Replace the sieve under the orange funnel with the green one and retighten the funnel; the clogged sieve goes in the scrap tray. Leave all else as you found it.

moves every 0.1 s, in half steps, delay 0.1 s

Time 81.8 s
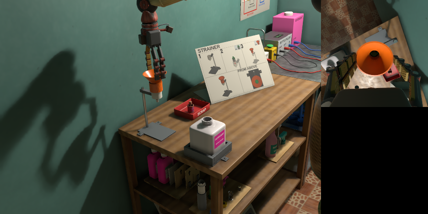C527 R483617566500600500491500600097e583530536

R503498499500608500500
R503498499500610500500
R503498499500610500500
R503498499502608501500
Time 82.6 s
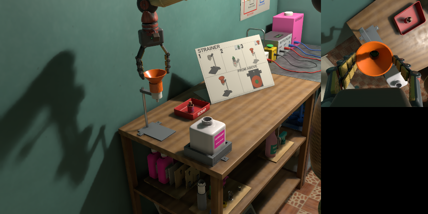C527 R483617565500600499600500499097e583530536

R503498502501608498500
R503498502501610498500
R504498500501610498500
R504498500501608498500
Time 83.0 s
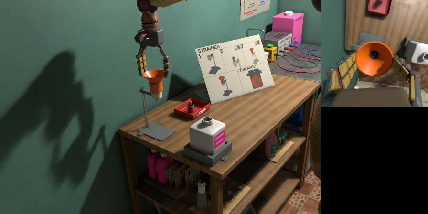C527 R483617565500600500573500432097e583530536

R504498500500608500500
R504498500500610500500
R504498500500602500514
R506498501500562500500
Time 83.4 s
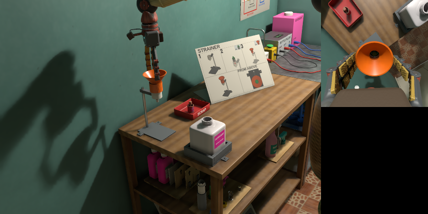C527 R483618565500600500495500400097e583530535

R506498501500520500500
R506498501500502500500
hold
R504496500
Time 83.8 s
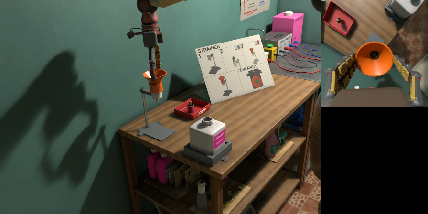C527 R483618566500600500492500400107e583529536

hold
hold
R503496499500494500500
R504496500500460500500
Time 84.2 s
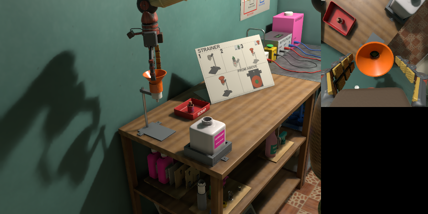C527 R483618566500600500494500400112e583530536

R504496500500426500500
R504496500500410500500
R504496500500408500500
R504496500500408500500
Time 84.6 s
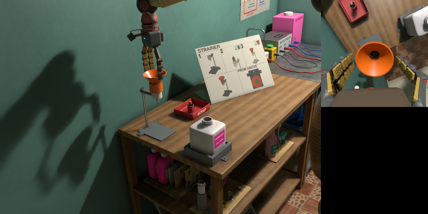C527 R483618566500600500554500416112e583530535

R504496500499408502500
R504496500497408501500
R504494500500408500500
R503496499500408500500
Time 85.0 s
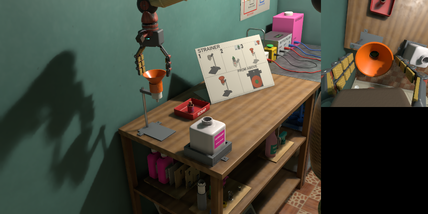C527 R483618566500600500596500471112e583529536

R504496498500414500500
R504496500500446500500
hold
R504496500
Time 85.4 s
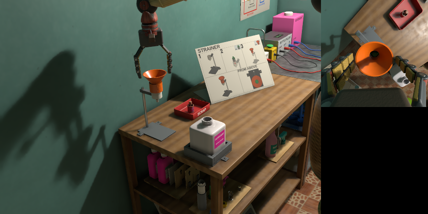C527 R483618566500600500599500513112e583530536

R504496500500502500478
hold
hold
hold
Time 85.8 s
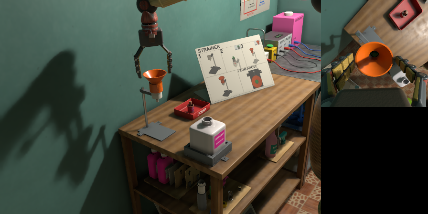C527 R483618566500600500599500512110e583530536

hold
hold
hold
hold
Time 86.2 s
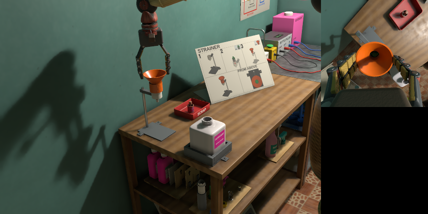C527 R483618566500600500599500512096e583530536

R505498499500506500500
R505498499500538500500
R505498499500572500500
R505498499500586500500
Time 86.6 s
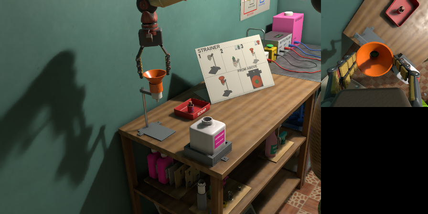C527 R483618566500600500599500483096e583530536

R504498500500588500500
R504498500500588500500
R503498499500586500500
R503498499500576500500
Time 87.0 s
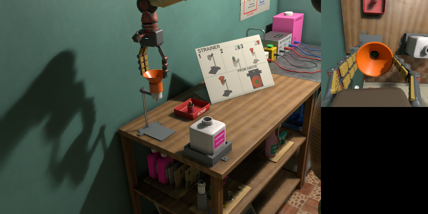C527 R483618566500600499562500421096e583530536

R503498499500564500500
R503498499500560500500
R503498499500556500500
R503498499500536500500
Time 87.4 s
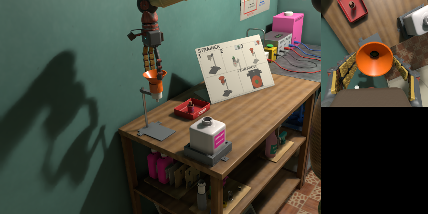C527 R484618566500600499531499405098e583530536

hold
R500496500502514501500
R498496499
R498496499502510501504
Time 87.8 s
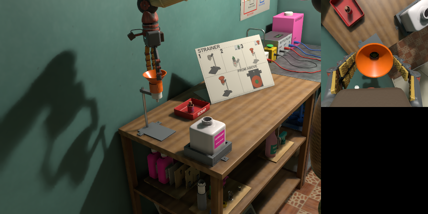C527 R484618566501600499526499403097e583530536

R498496499502510501517
hold
hold
hold
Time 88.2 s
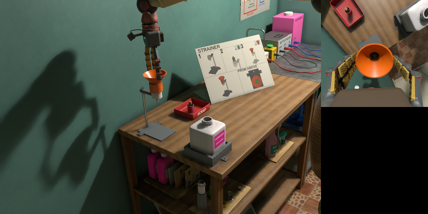C527 R484619566501600499523499403108e583531536

hold
R503492499
R506488501501502503518
R506470501
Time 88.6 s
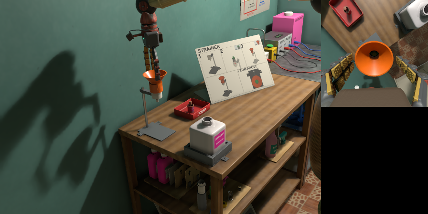C527 R483617565500600500522500402120e583529535

R509446501
R521422496
R538410490
R555422486
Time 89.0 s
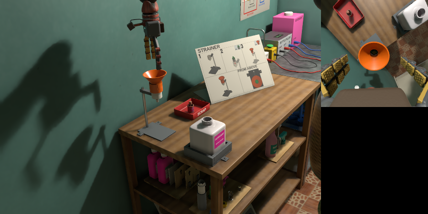C527 R487603565499600500521500402132e589521534

R561446483
R549468487
R533482491
R516492496
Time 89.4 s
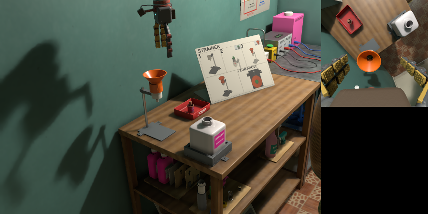C527 R498595561499600500521500402132e598510531

hold
R504498500
hold
hold
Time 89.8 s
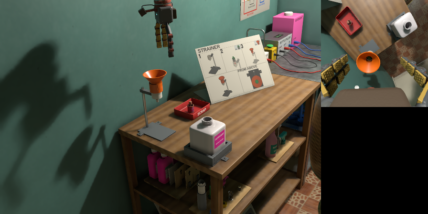C527 R498596561500600500521500402132e598510531

hold
R505494499
hold
hold
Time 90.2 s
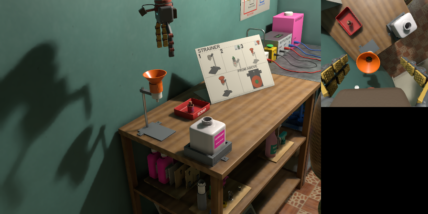C527 R498595561500600500521500402132e598510531

hold
hold
R504496500
hold
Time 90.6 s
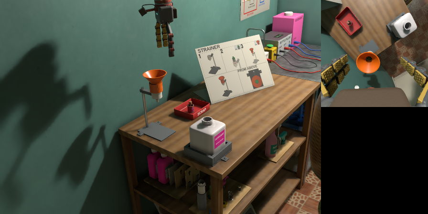C527 R498595561500600500521500402132e598510531

hold
hold
hold
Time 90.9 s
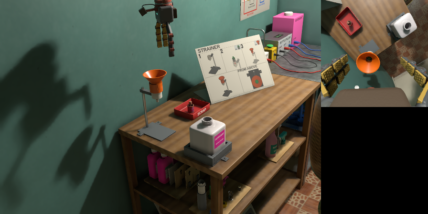C527 R498595561500600500521500402132e598510531

hold
hold
R504496500
done
